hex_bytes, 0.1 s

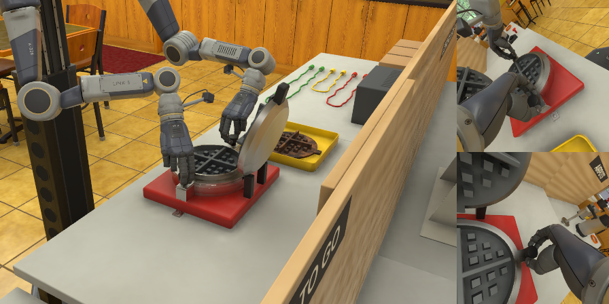R -96 584 966, 0 100 1, 30 0 -96, 23, tips 14 29 124, 24 67 125, 5 67 125, -10 42 56, -22 42 51. L 27 583 1191, 0 100 1, 60 -1 80, 23, tips 16 -29 124, 24 -65 124, 6 -68 125, -10 -43 56, -22 -41 51. Base. Camera 1484, 1 47 88, 100 -3 0

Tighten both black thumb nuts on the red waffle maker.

8077FB801812801AB6E8D7ED78183F80984281880383F8198008008008008008007FD7FA80C8077FDAA5EAC80D87283380D7CD80D8077C081A800800800800800800800800800
